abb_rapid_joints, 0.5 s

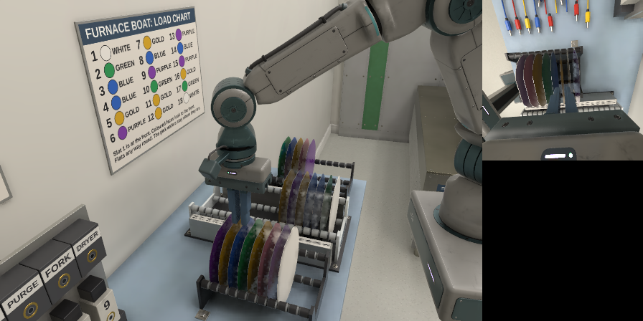R joints -39 29 -21 93 12 60 114, 546 214 181, 0 0 -100, 99 -17 0, 8. Torso joints 532. Base. Camera 404 749 572, 22 -87 -44, -97 -22 -5
MoveAbsJ [-38.7,29.2,-20.9,92.8,11.8,60.3,114.0], vmax, fine, tool0;
g_MoveTo 8.0;
Set_torso [532.1];
Set_base [0.0,0.0,0.0];

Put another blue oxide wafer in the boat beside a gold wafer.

MoveAbsJ [-38.4,30.7,-20.4,94.4,12.5,57.3,113.4], vmax, fine, tool0;
g_MoveTo 9.0;
Set_base [0.2,0.0,0.0];
